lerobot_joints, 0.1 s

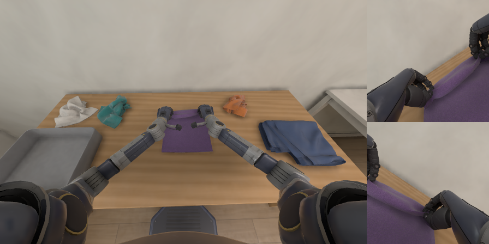R joints 42 43 -89 79 -20 -32 76, 645 -108 837, 53 15 -84, 84 6 54, 0, tips 16 47 122, 22 58 126, 4 55 125, -13 49 122, -28 52 109. L joints 39 36 -83 82 -24 -37 72, 628 81 839, 53 -13 -84, -84 4 -54, 0, tips 18 -47 122, 26 -58 126, 3 -53 125, -13 -49 122, -27 -50 109. Torso joints 573. Base. Head 0 52. Camera 109 0 1427, 62 0 -79, 0 -100 0
{"right_j1.pos": 42.1, "right_j2.pos": 42.5, "right_j3.pos": -88.6, "right_j4.pos": 78.9, "right_j5.pos": -20.4, "right_j6.pos": -31.6, "right_j7.pos": 76.0, "right_grip.pos": 0, "right_thumb_x.pos": 15.6, "right_thumb_y.pos": 46.5, "right_thumb_z.pos": 121.6, "right_index_x.pos": 22.1, "right_index_y.pos": 58.2, "right_index_z.pos": 126.4, "right_middle_x.pos": 3.6, "right_middle_y.pos": 55.5, "right_middle_z.pos": 124.8, "right_ring_x.pos": -12.6, "right_ring_y.pos": 49.4, "right_ring_z.pos": 122.0, "right_little_x.pos": -28.0, "right_little_y.pos": 51.7, "right_little_z.pos": 109.4, "left_j1.pos": 38.6, "left_j2.pos": 35.8, "left_j3.pos": -83.2, "left_j4.pos": 81.9, "left_j5.pos": -24.0, "left_j6.pos": -36.9, "left_j7.pos": 71.5, "left_grip.pos": 0, "left_thumb_x.pos": 18.0, "left_thumb_y.pos": -46.8, "left_thumb_z.pos": 121.7, "left_index_x.pos": 25.8, "left_index_y.pos": -57.5, "left_index_z.pos": 126.2, "left_middle_x.pos": 3.4, "left_middle_y.pos": -53.2, "left_middle_z.pos": 125.0, "left_ring_x.pos": -12.5, "left_ring_y.pos": -48.6, "left_ring_z.pos": 121.9, "left_little_x.pos": -27.2, "left_little_y.pos": -50.4, "left_little_z.pos": 109.5, "t1.pos": 572.9, "forward.pos": 0.0, "left.pos": 0.0, "turn_left.pos": 0.0, "pan.pos": -0.1, "tilt.pos": 51.7}

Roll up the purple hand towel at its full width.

{"right_j1.pos": 42.8, "right_j2.pos": 42.0, "right_j3.pos": -89.0, "right_j4.pos": 79.7, "right_j5.pos": -20.8, "right_j6.pos": -31.8, "right_j7.pos": 75.7, "right_grip.pos": 0, "right_thumb_x.pos": 19.7, "right_thumb_y.pos": 73.6, "right_thumb_z.pos": 106.0, "right_index_x.pos": 19.5, "right_index_y.pos": 34.4, "right_index_z.pos": 116.1, "right_middle_x.pos": 4.9, "right_middle_y.pos": 46.5, "right_middle_z.pos": 120.2, "right_ring_x.pos": -12.6, "right_ring_y.pos": 49.4, "right_ring_z.pos": 122.0, "right_little_x.pos": -27.9, "right_little_y.pos": 51.7, "right_little_z.pos": 109.4, "left_j1.pos": 37.4, "left_j2.pos": 36.7, "left_j3.pos": -82.6, "left_j4.pos": 80.5, "left_j5.pos": -23.8, "left_j6.pos": -36.5, "left_j7.pos": 72.3, "left_grip.pos": 0, "left_thumb_x.pos": 19.2, "left_thumb_y.pos": -73.6, "left_thumb_z.pos": 106.2, "left_index_x.pos": 19.2, "left_index_y.pos": -35.6, "left_index_z.pos": 116.2, "left_middle_x.pos": 4.6, "left_middle_y.pos": -43.2, "left_middle_z.pos": 119.9, "left_ring_x.pos": -12.5, "left_ring_y.pos": -48.9, "left_ring_z.pos": 121.9, "left_little_x.pos": -27.5, "left_little_y.pos": -50.8, "left_little_z.pos": 109.5, "t1.pos": 572.7, "forward.pos": 0.1, "left.pos": 0.0, "turn_left.pos": 0.0, "pan.pos": 0.0, "tilt.pos": 51.7}
